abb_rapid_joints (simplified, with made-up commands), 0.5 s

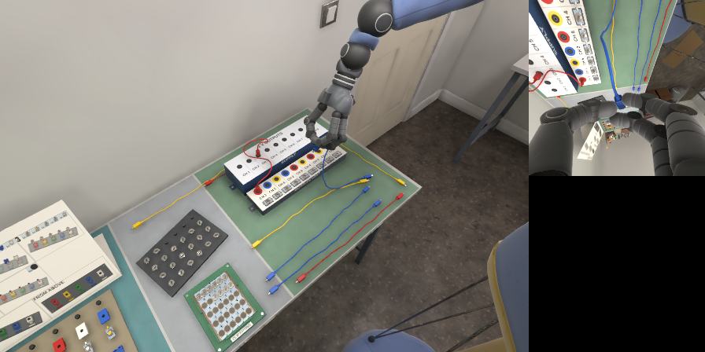R joints 86 101 -104 123 -49 14 -20, 489 -515 275, 26 51 -82, -69 69 20, 0, tips 0 -11 159, 15 16 162, -15 0 156. Torso joints 896. Base. Camera 494 119 921, 15 -60 -79, -98 -20 -4
MoveAbsJ [86.4,101.5,-104.1,123.1,-48.9,14.2,-20.0], v10, fine, tool0;
g_MoveTo 0.0;
Set_thumb [0.0,-11.2,159.1];
Set_index [15.2,16.4,162.4];
Set_middle [-15.2,-0.3,156.0];
Set_torso [896.2];
Set_base [0.0,0.0,0.0];

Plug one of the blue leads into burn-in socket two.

MoveAbsJ [89.3,106.0,-92.8,113.4,-64.8,26.0,-27.7], v400, fine, tool0;
Set_thumb [0.0,7.1,145.7];
Set_index [15.2,-9.3,146.9];
Set_middle [-15.2,-7.9,150.6];
Set_torso [895.0];
